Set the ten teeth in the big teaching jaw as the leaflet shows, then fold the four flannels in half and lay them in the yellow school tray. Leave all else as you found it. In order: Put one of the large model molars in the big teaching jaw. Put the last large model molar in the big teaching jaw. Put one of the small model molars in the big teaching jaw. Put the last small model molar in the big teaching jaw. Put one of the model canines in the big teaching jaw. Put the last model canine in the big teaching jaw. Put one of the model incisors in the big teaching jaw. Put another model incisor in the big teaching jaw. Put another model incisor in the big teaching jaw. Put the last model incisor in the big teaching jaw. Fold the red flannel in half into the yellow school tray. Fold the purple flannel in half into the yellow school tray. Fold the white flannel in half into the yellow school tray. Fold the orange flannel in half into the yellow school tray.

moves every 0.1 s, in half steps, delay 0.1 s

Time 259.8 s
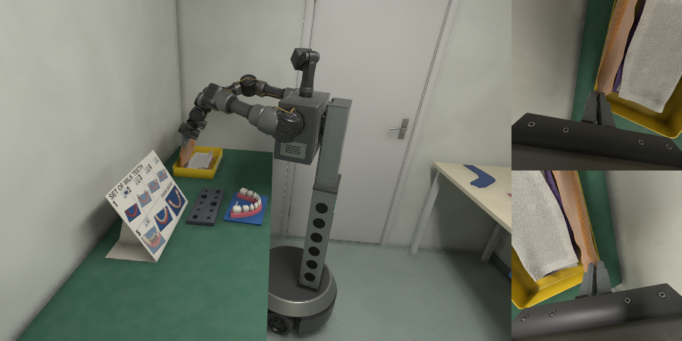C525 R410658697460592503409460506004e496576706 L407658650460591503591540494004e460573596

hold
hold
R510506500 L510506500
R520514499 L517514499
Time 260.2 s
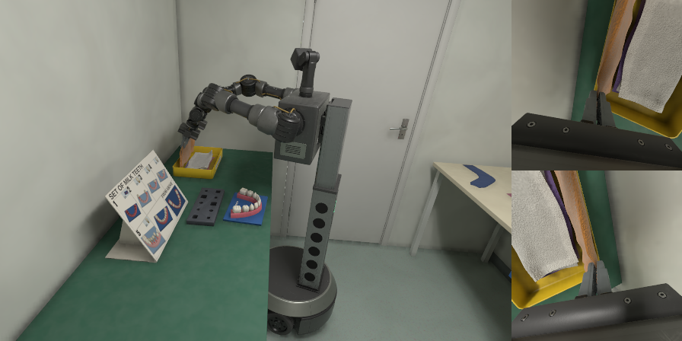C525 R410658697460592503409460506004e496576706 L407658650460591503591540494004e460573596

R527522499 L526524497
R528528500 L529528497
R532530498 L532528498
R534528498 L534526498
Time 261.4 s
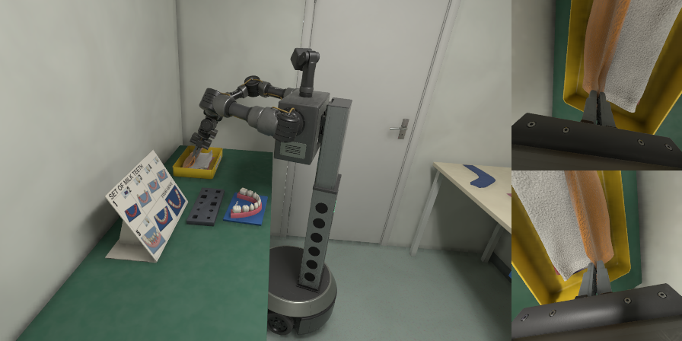C525 R427672696461592502408461507004e503579719 L424672649461592502592539494004e458578595

R536526497502500499500 L534524498
R536524497500500497500 L534524498e502510506
R536526497 L536524497499500498500e505508509
R537524498 L537524498e505512509
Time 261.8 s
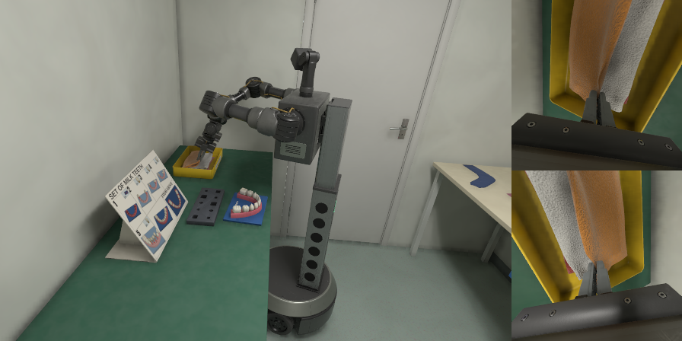C525 R434677695462592503408461506004e505581723 L431677648461592503592539494004e457581595

R536526500 L537524498e505512509
R533522499 L534524498
R522516498499500498500 L522516498
hold
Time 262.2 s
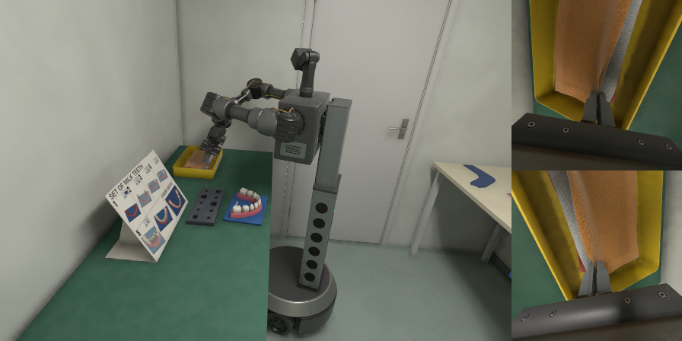C525 R441681695462592503408462506004e507584726 L438681648462592502592538494004e458583597

L502502499500500497500
L502500499
hold
hold
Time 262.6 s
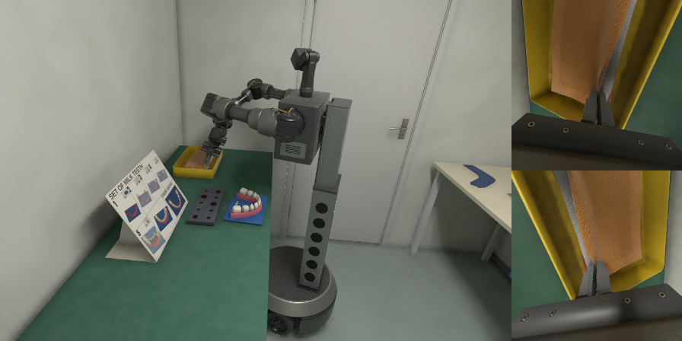C525 R442682695463593502407463506004e508584726 L439682648463593502593537494004e458584597

R502498499500500500518 L500498500500500500518
hold
R500500500
R500500500
hold
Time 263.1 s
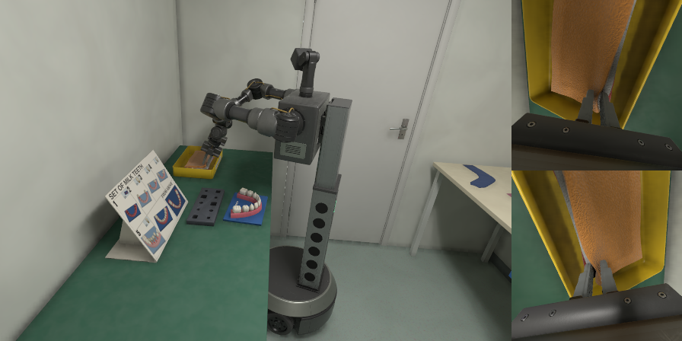C525 R442682695463593502407463506021e508584726 L439682648463593502593537494020e458583596

hold
R504498499 L504500499
R512496498 L512498498
R520492499 L519494498
R524488498 L524488498
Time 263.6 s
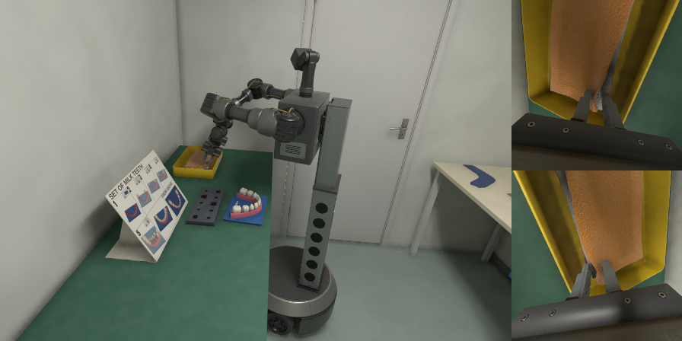C525 R443682694463593502407463506022e508584727 L440682648463593503593537494022e458583596

R527480499 L527478499
R524468498500500497500 L526466497499500498500
R523452500501500494508e507458502 L522452498499500493508
R522436498500500487500e503446495 L520438496498500488500
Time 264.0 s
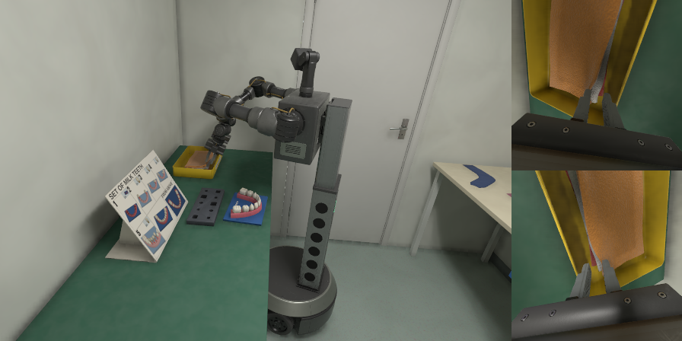C525 R448677694463593502407463506022e511581730 L445677648464593502593537494022e459581597

R519428498500500484521e504436489 L517428496499500486521
R513430494499500483500 L515430493499500483500
R509434492499500483516 L510434490499500483519
R507436492498500481500 L507436489499500483500e499446473
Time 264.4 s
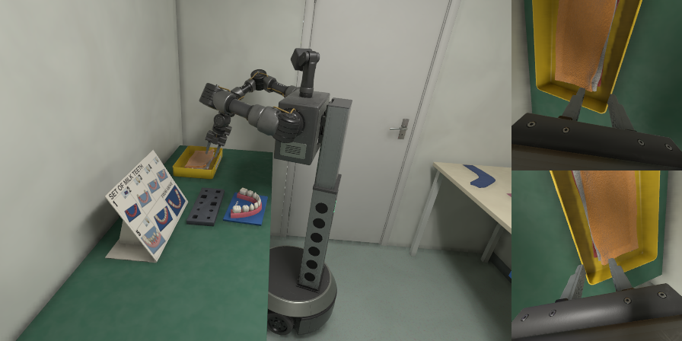C525 R451665694472596502404472507049e511571728 L448664647473596502596527494050e458572593

R505436491498500481514 L507438489499500483514e502444478
R509436492501500482500 L508436488498500481500
R508448494500500484500 L508448491499500486500
R503472495
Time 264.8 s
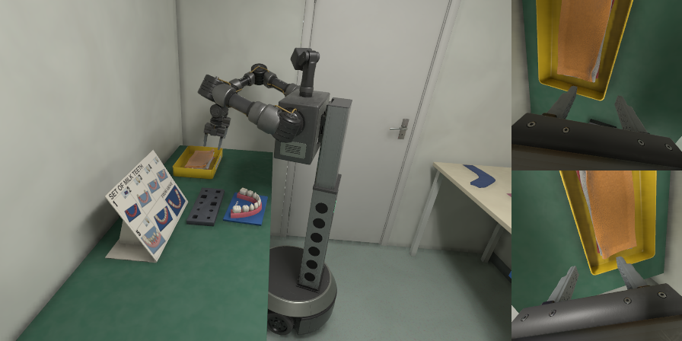C525 R453652692484599501402484507070e511562724 L449652645484599501598516493070e458562588

R500492497 L502492499500500497500
hold
hold
L500500500
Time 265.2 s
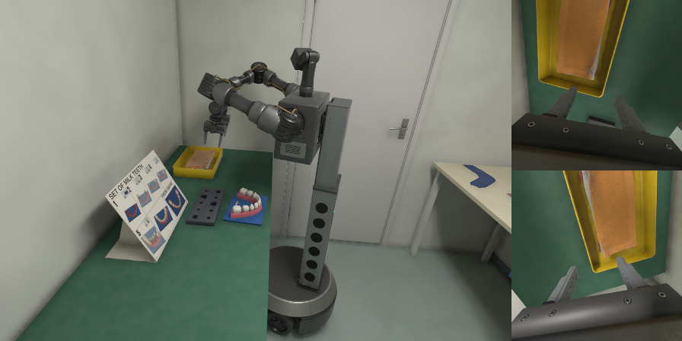C525 R453650692486599501401486507070e510559722 L450650644486599501599514493070e458560586

hold
hold
hold
R498502501 L498502501
hold
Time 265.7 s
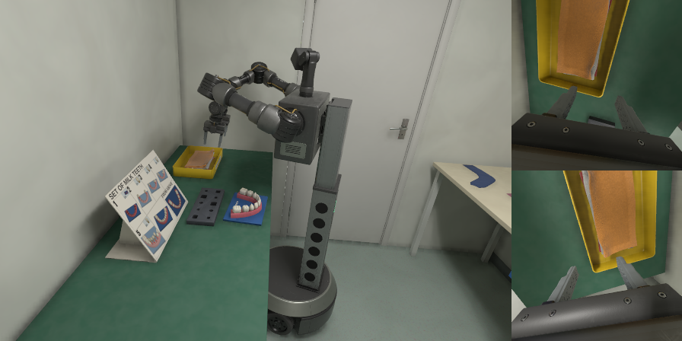C525 R453650692486599501401486507070e510559722 L450650644486599501599514493070e458560586

R500502500
L499500498
hold
hold
R513490494500500497510 L514490489499500496510
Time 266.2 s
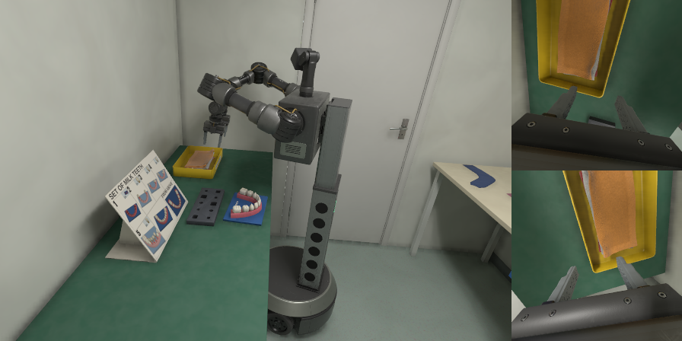C525 R453651692486599501401486507070e510560722 L449651644486599501599514493070e458560586

R528478487501500494520 L528478477499500493520e501476482
R542466479500500490500 L542466466500500490500e500464469
R551462474498500488523 L550462460498500488511
R554460474498500488500 L554460459500500487500
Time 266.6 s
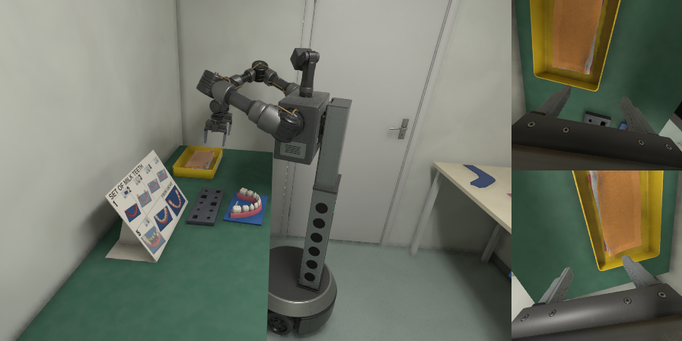C525 R458647689491600501401491507097e511557722 L455647640490600501599510493097e458557583

R552462476498500488510 L550462460500500487510e499466460
R546466478500500487500 L545466464498500488500e501466463
R539472481498500488500 L539472469497500490500e503472472
R524482488499500493500 L525482480
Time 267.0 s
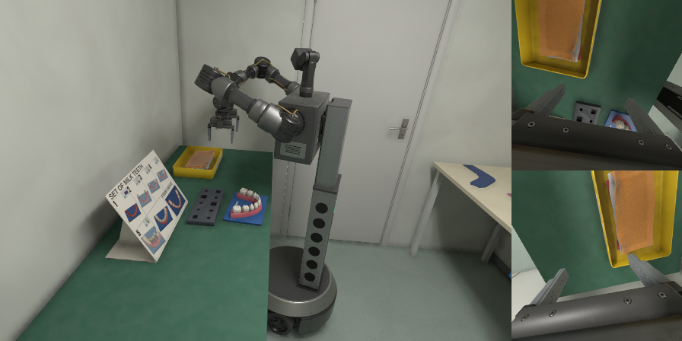C525 R467640685498600500400498507110e514552722 L464640633498600500600502493110e457550576

hold
hold
hold
hold
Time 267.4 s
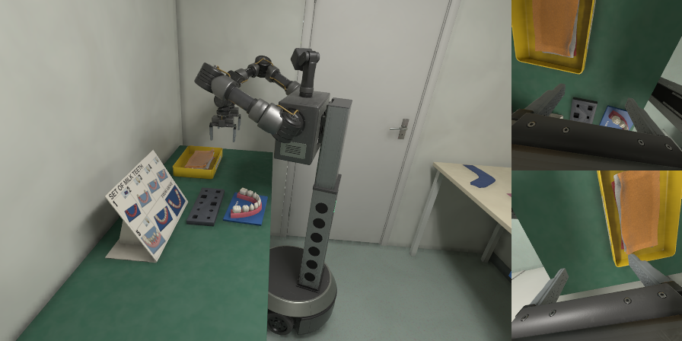C525 R469638684500600500400500507110e515550722 L466638631500600500600500493110e457549573

R502500499
hold
hold
hold
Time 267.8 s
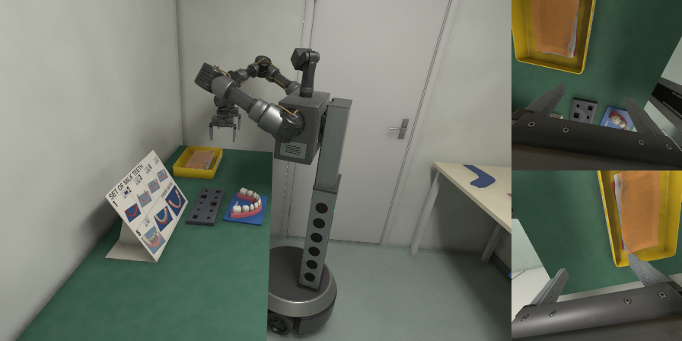C525 R470638684500600500400500507110e515550722 L466638631500600500600500493110e457549574

hold
hold
hold
hold
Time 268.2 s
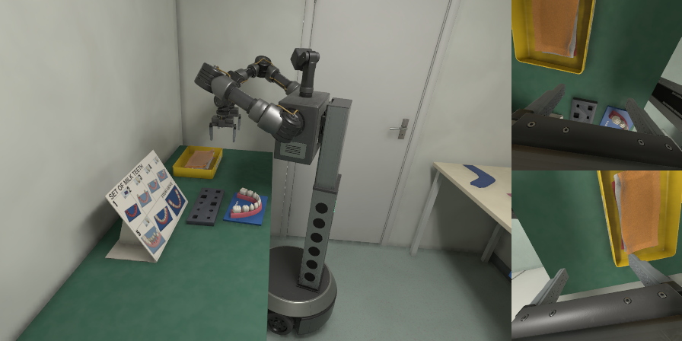C525 R470638684500600500400500507110e515550722 L466638631500600500600500493110e457549574

hold
hold
hold
hold
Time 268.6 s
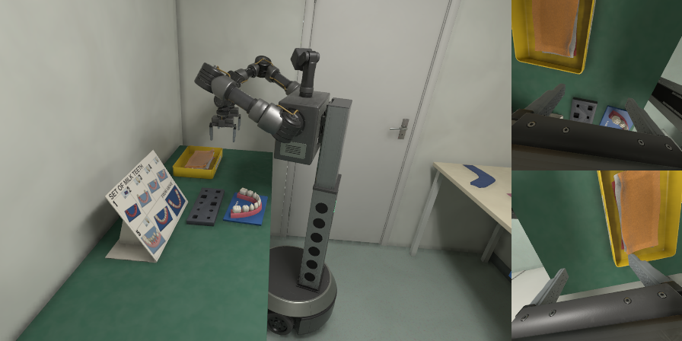C525 R470638684500600500400500507110e515550722 L466638631500600500600500493110e457549574

done
